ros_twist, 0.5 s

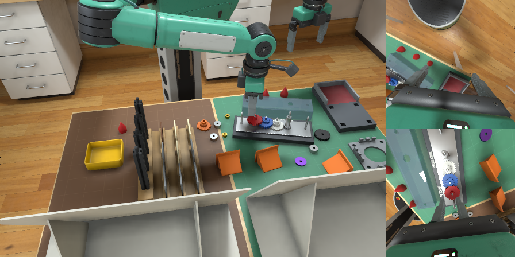R 576 -60 82, 0 0 -100, 82 -58 0, 28. L 451 218 153, 0 0 -100, 0 100 0, 110. Camera 1158 -494 673, -67 29 -68, 43 90 -5

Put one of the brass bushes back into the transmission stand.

right_twist: {linear: {x: -0.127, y: -0.057, z: -0.068}, angular: {x: 0.00, y: 0.00, z: 0.00}}
right_gripper: {position: 0.028}
left_twist: {linear: {x: -0.001, y: 0.000, z: 0.000}, angular: {x: 0.00, y: 0.00, z: 0.00}}
left_gripper: {position: 0.110}
